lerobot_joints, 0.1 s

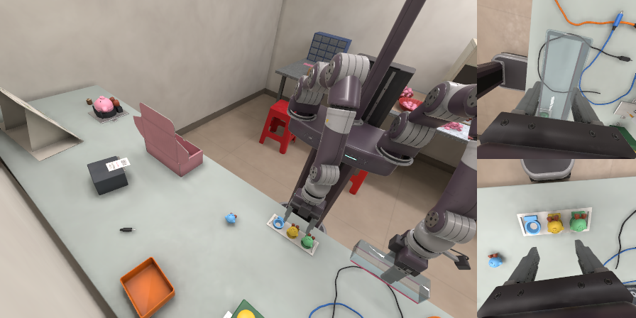R joints -32 52 1 104 -11 18 37, 437 34 105, 12 0 -99, -11 99 -1, 70. L joints 17 30 22 99 0 28 -107, 429 305 152, 0 0 -100, 100 2 0, 58. Torso joints 770. Base. Camera 941 71 739, -64 -40 -66, -60 79 12
{"right_j1.pos": -32.3, "right_j2.pos": 51.9, "right_j3.pos": 0.5, "right_j4.pos": 103.8, "right_j5.pos": -11.3, "right_j6.pos": 18.2, "right_j7.pos": 36.6, "right_grip.pos": 75, "left_j1.pos": 17.5, "left_j2.pos": 30.4, "left_j3.pos": 22.2, "left_j4.pos": 99.4, "left_j5.pos": 0.2, "left_j6.pos": 28.1, "left_j7.pos": -106.7, "left_grip.pos": 62, "t1.pos": 770.3, "forward.pos": 0.0, "left.pos": 0.0, "turn_left.pos": 0.0}

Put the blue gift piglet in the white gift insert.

{"right_j1.pos": -26.1, "right_j2.pos": 48.7, "right_j3.pos": 3.7, "right_j4.pos": 108.2, "right_j5.pos": -21.0, "right_j6.pos": 10.8, "right_j7.pos": 36.0, "right_grip.pos": 75, "left_j1.pos": 17.5, "left_j2.pos": 30.3, "left_j3.pos": 22.2, "left_j4.pos": 99.4, "left_j5.pos": 0.2, "left_j6.pos": 28.0, "left_j7.pos": -106.7, "left_grip.pos": 51, "t1.pos": 770.4, "forward.pos": 0.0, "left.pos": 0.1, "turn_left.pos": 0.0}
